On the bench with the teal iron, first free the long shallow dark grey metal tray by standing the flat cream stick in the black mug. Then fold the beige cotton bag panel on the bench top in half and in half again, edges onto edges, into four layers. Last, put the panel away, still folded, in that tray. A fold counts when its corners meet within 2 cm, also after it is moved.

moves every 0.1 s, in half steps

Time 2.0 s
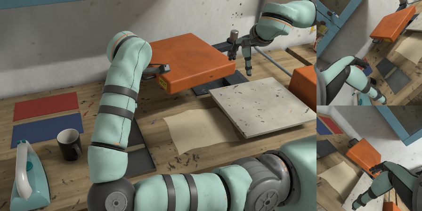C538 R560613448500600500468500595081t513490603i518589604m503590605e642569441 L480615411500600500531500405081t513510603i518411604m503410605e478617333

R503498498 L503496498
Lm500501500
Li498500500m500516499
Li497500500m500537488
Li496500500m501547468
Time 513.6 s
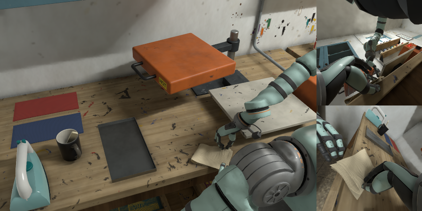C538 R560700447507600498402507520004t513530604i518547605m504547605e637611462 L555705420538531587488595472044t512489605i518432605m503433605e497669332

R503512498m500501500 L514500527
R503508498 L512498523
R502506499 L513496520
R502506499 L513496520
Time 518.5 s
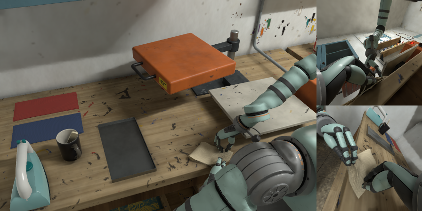C538 R560703447507600498402507520004t513531605i518548606m503548605e636614462 L555703429538531587488595472000t512469606i517457606m503457607e497671338

R487462498501500497500t500506500i500494500m500495500
R463468497499500494500i500493499
R436480495499500491500t500506500i500493498m500495500
R425488489499500491500t500506499m500495500
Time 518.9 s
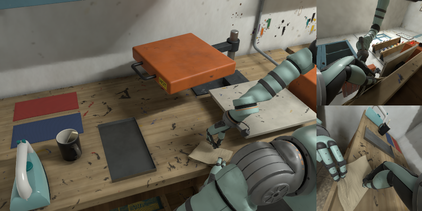C538 R549697446512599497403512520000t513535606i519542606m503542605e627607458 L555703429538531587488595471000t512469606i517457606m503457607e497671338

R427494484499500494500t500504498i499498499m500500499
R437500478499500494500t500502499i499499500m500500499 L502494499
R451506474500500496500
R472512482501500497500t501505499i499496499m500499500
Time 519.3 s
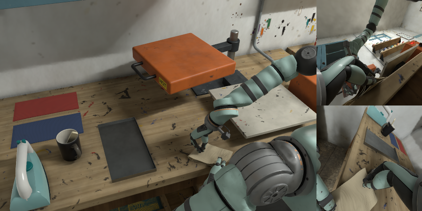C538 R536699441517598496403517520000t512535605i518543606m503542605e614611449 L555703429538531587488595471000t512469606i517457606m503457607e497671337

R490518492t501504499
R501520497i499497499
R502516499t500503499
R502508499t501511497i499492497m501497499
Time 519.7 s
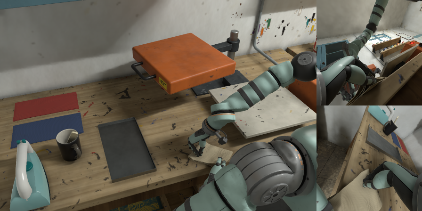C538 R535703441517598496404518520000t512535605i518543606m503542605e611615447 L555703429538531587488595471000t512469606i517457606m503457607e497671337

Rt502516495i499489495m501495498
Rt502518494i499487495m501495498
hold
hold
Rt503517494
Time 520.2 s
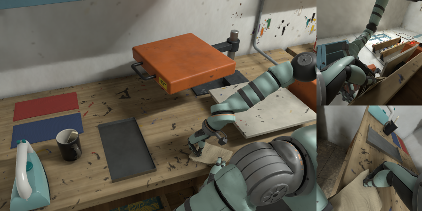C538 R535703441517598496404518520000t511537605i517542605m504541605e611615447 L555703429538531587488595471000t512469606i517457606m503457607e497671337

hold
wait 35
R503500498 L502494499
R503502498 L502492499
hold
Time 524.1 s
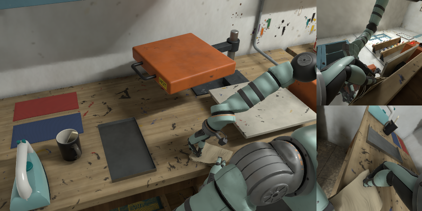C538 R535703441517598496404517520000t511537605i517542605m504541605e611615447 L555702429538531587488595471000t512469606i517457606m503457607e497671337

L504494500
R506500499 L504494500
R510500496 L502494499
R511500495
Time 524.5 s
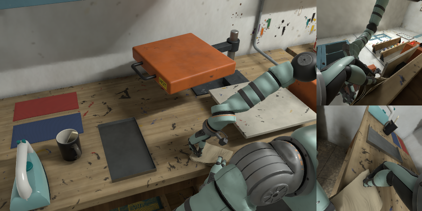C538 R536703441517598496404517520000t511537605i517542605m504541605e612615447 L555701429538531587488595471000t512469606i517457606m503457607e497670337

R510500494
R510500494
R513500494
R513500494
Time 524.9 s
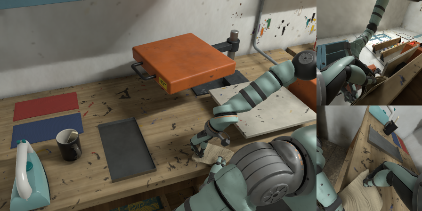C538 R537704440517598497404517520000t511537605i517542605m504541605e612614448 L555701429538531587488595471000t512469606i517457606m503457607e497670337

R511500495
R509500495
hold
hold
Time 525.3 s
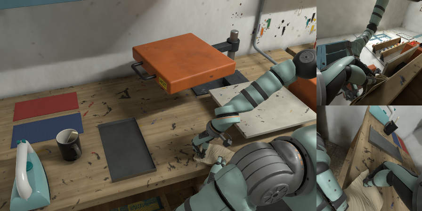C538 R538703440517598496404517520000t511537605i517542605m504541605e613613449 L555701429538531587488595472000t512469606i517457606m503457607e497670337

hold
hold
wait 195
Li500509497m500506497
Lt501491497i501504498m500501497
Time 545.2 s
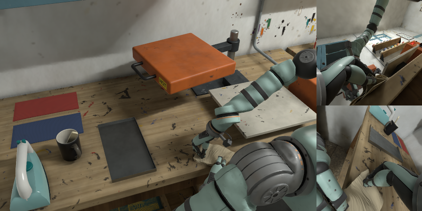C538 R538703440517598496404517520000t511537605i517542605m504541605e613613448 L555701429538531587488595472000t512469606i517457606m503457607e497670337

Lt501499498i501496500m500495498
Lt501504499i500491500m501492499
Li500489499m501493499
Li500490499
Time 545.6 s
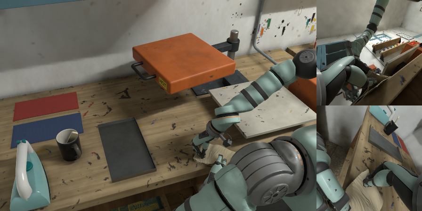C538 R538704439517598496404517520000t511537605i517542605m504541605e613613448 L555701429538531587488595472009t513472605i518452606m504450605e497670337

Li500496500m500498500
hold
hold
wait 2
L502498499
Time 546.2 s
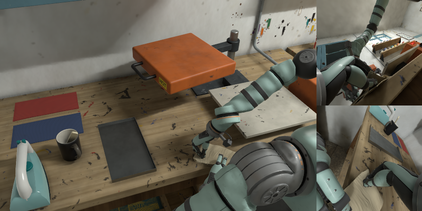C538 R538704439517598496404517520000t511537605i517542605m504541605e613613448 L555701429538531587488595472013t513473605i518448606m504447605e497670337

L502500499
hold
L501498497
L499498494
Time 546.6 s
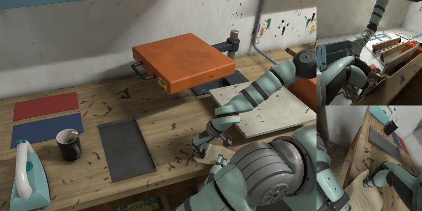C538 R538704439517598496404517520000t511537605i517542605m504541605e613613448 L555702429538531587488595472013t513473605i518448606m504447605e497670337

L499498491
L498498489
L496498486
L495498484
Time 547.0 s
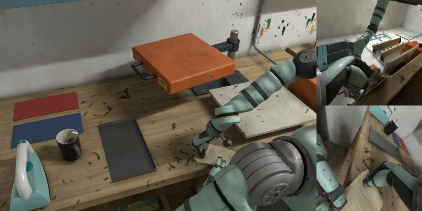C538 R538704439517598496404517520000t511537605i517542605m504541605e613613448 L553702426538531587488595471013t513473605i518448606m504447605e496669336

L495498484e491490496
L494498483
L493498481
L493496481
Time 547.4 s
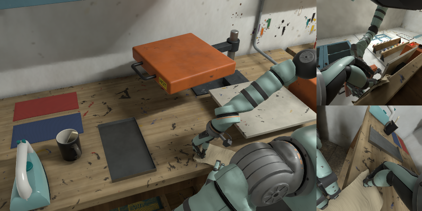C538 R538704439517598496404517520000t511537605i517542605m504541605e613613449 L551702422538531587488595471013t513473605i518448606m504447605e494667334

L494496483
L495498484
L496498486
hold
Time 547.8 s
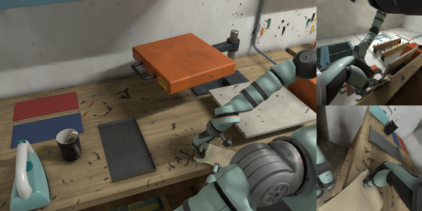C538 R538704439517598496404517520000t511537605i517542605m504541605e613613449 L550702419538531587488595471013t513473605i518448606m504447605e494665331

hold
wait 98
R502500499 Lt500504500i500497500m500497500
R501500502 Lt500509500i500491500m500491500
R498500504 Lt500514500i500486500m500486500
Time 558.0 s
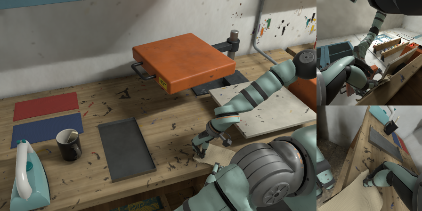C538 R538704440517598496404518520000t511537605i517541605m504541605e613614448 L550702419538531587488595472020t513477605i518445606m504444605e494665331

R496498505 L503498501498500501500t500517500i500483500m500483500
R494498509 L500498504497500502500t500518500i500482500m500482500
R490500511 L499500506495500503500t500518500i500483500m500483500
R490500511 L500502507493502504500t500513499
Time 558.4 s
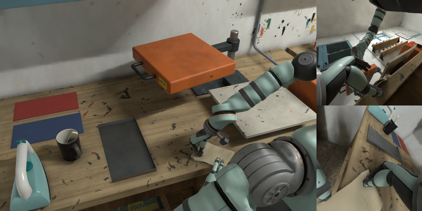C538 R536704442517598496404518520000t511537605i517541605m504541605e612615448 L550703420538534586486594469062t513498605i518423606m504423606e493665332

R488498512 L499504510490502504500i500494499
R488498512 L498504515487502506500
R488500512 L499504517485502507500t500501500
R488498512 L497506518485502507500
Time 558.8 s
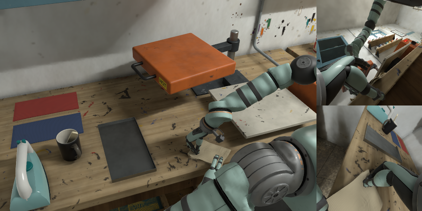C538 R533704444517598496404518520000t511537605i517540605m504541605e611617447 L549704423538543582482590461075t513505604i518417605m504417605e491663334

R490498511 L495506519484502508500
R494500509 L497506518484502508500
R496498505 L499506517486502508500
R498498504 L498504513490500506500
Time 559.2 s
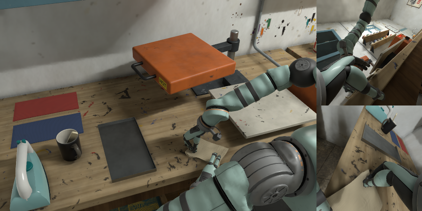C538 R531704446517598496404518520000t511537605i517540605m504541605e610619446 L548707428536555575476583450075t513505605i518417605m504417605e489661336

R498498504 L500500507492500502500
L502498503
hold
L502498499
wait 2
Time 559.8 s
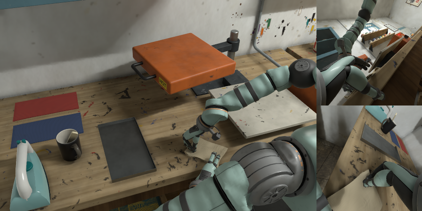C538 R531704447517598496404518520000t511537605i517540605m504541605e610620446 L548707428536557574476582448075t513505605i518417605m504417605e489661337

Lm500495499
hold
hold
Lm500498500
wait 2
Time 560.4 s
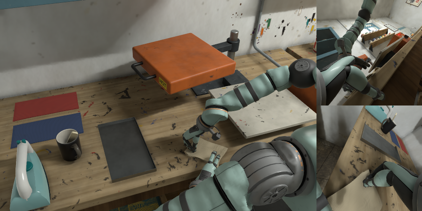C538 R531704447517598496404518520000t511537605i517540605m504541605e610620446 L548707428536557574476582448078t513505605i518417605m503412605e489661337

Lm500499500
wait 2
L501506494
L502516492
L501518494
